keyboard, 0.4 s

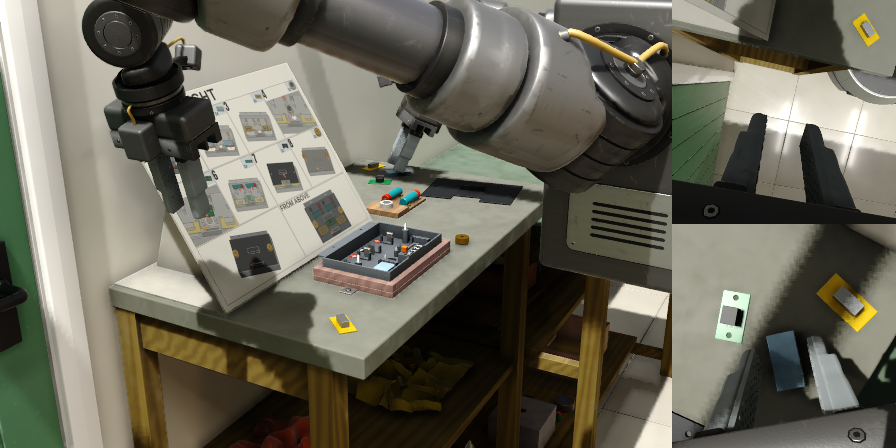R 103 460 1542, -41 91 -8, -18 0 98, 36. L -171 300 873, 14 97 22, 85 0 -53, 27. Base. Camera 486, -1 35 94, 100 3 0

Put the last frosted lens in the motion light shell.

R> f7
